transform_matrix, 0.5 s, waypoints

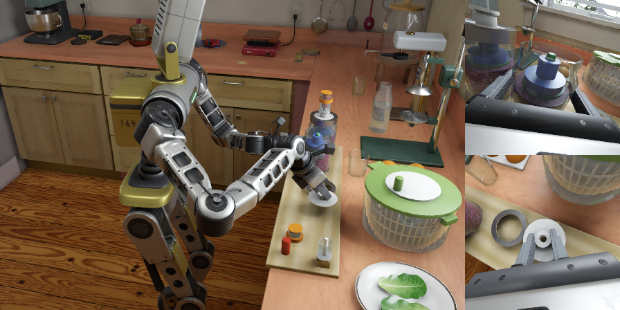R 506 -159 990, 52 26 -82, 46 -89 0, 28. L 504 76 1008, 99 14 -9, 14 -99 0, 100. Base. Camera 334 -1221 1703, -7 87 -49, 100 9 0
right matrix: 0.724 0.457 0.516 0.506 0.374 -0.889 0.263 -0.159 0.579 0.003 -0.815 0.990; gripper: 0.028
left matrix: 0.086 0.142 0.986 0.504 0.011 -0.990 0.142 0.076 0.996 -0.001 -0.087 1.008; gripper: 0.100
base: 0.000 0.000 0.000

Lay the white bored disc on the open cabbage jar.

right matrix: 0.514 0.778 0.362 0.501 0.636 -0.628 0.448 -0.002 0.576 0.000 -0.817 1.119; gripper: 0.000
left matrix: 0.086 0.143 0.986 0.504 0.011 -0.990 0.142 0.076 0.996 -0.002 -0.087 1.007; gripper: 0.090
